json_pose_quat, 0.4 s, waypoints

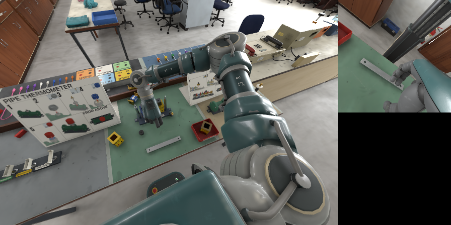R 403 -89 138, 1 0 -100, -100 4 -1, 40, tips 15 19 124, 23 74 125, 6 74 125, -9 39 65, -22 39 59. Base. Head -24 57. Camera 118 -32 653, 49 -22 -84, -41 -91 0
{"arm": {"position": [0.403, -0.089, 0.138], "rotation": [0.002, -0.694, 0.720, -0.004], "gripper": 0.040, "thumb": [0.015, 0.019, 0.124], "index": [0.023, 0.074, 0.125], "middle": [0.006, 0.074, 0.125], "ring": [-0.009, 0.039, 0.065], "little": [-0.022, 0.039, 0.059]}, "base": [0.000, 0.000, 0.000], "head": [-0.420, 1.000]}

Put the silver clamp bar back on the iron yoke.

{"arm": {"position": [0.306, -0.084, 0.047], "rotation": [0.001, -0.690, 0.724, 0.000], "thumb": [0.015, 0.018, 0.124], "index": [0.023, 0.075, 0.125], "ring": [-0.010, 0.040, 0.066], "little": [-0.021, 0.039, 0.059]}}
